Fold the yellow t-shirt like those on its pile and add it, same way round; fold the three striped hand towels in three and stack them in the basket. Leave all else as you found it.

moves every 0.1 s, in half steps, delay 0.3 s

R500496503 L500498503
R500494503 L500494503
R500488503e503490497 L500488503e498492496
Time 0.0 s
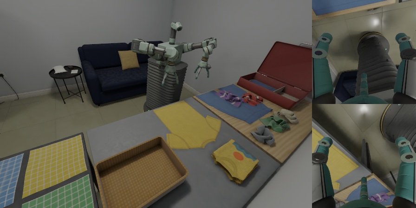C537 R537633508500600500562500578142t500418647i571541647m429541647e468569521 L620634553500600500438500422142t500582647i571459647m429459647e649570617

R497478503e503480497 L499476504e498482496
R497464503e501466499 L497464503e498468496
R497452503e503454497 L499452504e498456496
R500440503e504444498 L500442503e497446497
R500428503e504436501 L500430503e496438499
R500428503e504436501 L500428503e496438499
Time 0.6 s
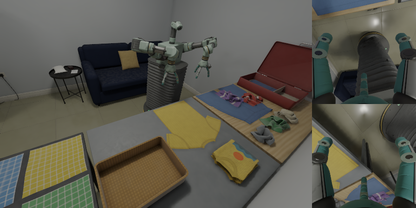C537 R537631508500600500562500578142t500418647i571541647m429541647e468567521 L620631553500600500438500422142t500582647i571459647m429459647e649568617

R499432504e503438500 L500432503e497442497
R499436504e503440497 L499438504e498444496
R499436504e503438497 L500436503e498442496
R500434503e503438497 L499436504e498440496
R500438503e503440497 L500438503e498440496
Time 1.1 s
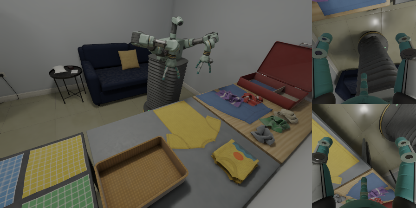C537 R537619508500600500562500578142t500418647i571541647m429541647e468555522 L620619553500600500438500422142t500582647i571459647m429459647e649556618

R500436503e503440497 L499438504e498440496
R497436503e503438497 L499436504e498440496
R497434503e503436497 L499434504e498438496
R497432503e503436497 L500432503e498438496
R500432503e504434498 L500434503e498438496
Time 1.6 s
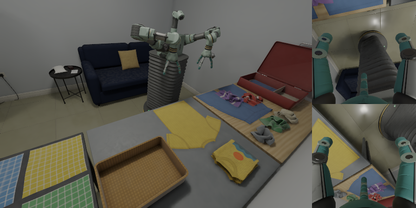C537 R537607508500600500562500578142t500418647i571541647m429541647e468544522 L620608553500600500438500422142t500582647i571459647m429459647e649545618

R500434503e504436498 L500434503e498440496
R500438503e504440498 L499438504e498442496
R499440504e503442497 L499438504e498444496
R499438504e503440497 L499438504e498442496
R499436504e503438497 L500436503e498440496
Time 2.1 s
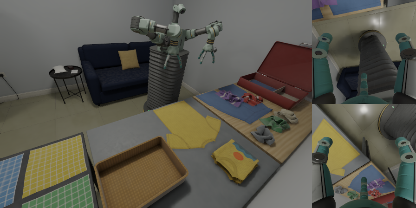C537 R537595508500600500562500578142t500418647i571541647m429541647e468531522 L620595553500600500438500422142t500582647i571459647m429459647e649532618

R499434504e503438497 L500436503e498440496
R499436504e503438497 L500438503e498440496
R500436503e503438497 L499436504e498440496
R500438503e504440496 L499440504e498442496
R500444503e504444496 L497446503e500446494
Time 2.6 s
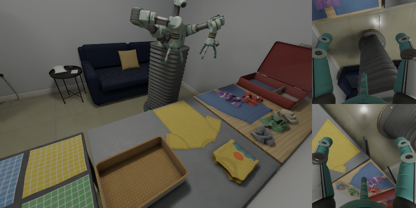C537 R537584508500600500562500578142t500418647i571541647m429541647e468520522 L620584553500600500438500422142t500582647i571459647m429459647e649521618

R499456504e504454493 L499456504e500456494
R499470504e502468494 L499470504e500470494
hold
hold
L500494503
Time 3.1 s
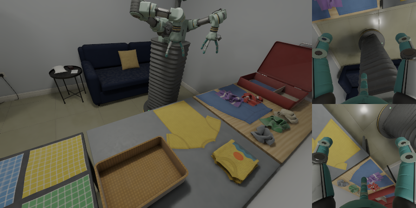C537 R537573508500600500562500578142t500418647i571541647m429541647e468509521 L620573553500600500438500422142t500582647i571459647m429459647e649510618

hold
hold
hold
hold
R500492497500504500500 L506494508500484500500
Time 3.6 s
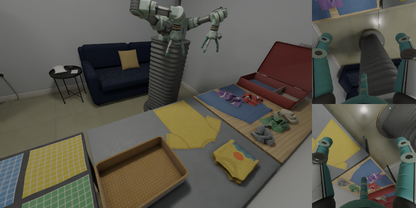C537 R537571508500600500562500578142t500418647i571541647m429541647e468507521 L620571553500600500438500422142t500582647i571459647m429459647e649508618

R501490490500510500500 L516492512500468500500
R500488484500514500500 L525490517500454500500
R502488483500516500500 L529490518500450500500
R500488484500514500500 L529488518499448499500
R502488483500514500500 L529488518499446499500
R500490484499514499500 L527488518500446500500
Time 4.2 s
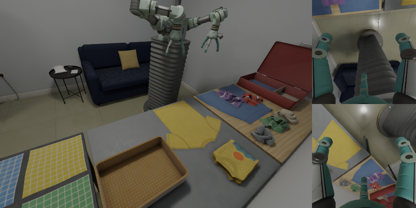C537 R537571507500600500565500576142t500418647i571541647m429541647e468506521 L621571554500600500448500415142t500582647i571459647m429459647e650507619

R502490483499516499500 L528490520500446500500
R502490483497516500500 L527490518500448500500
R502488483499516501500 L528490520500448500500
R502488483499516501500 L529490518500446500500
R503488484500516500500 L529490518500446500500
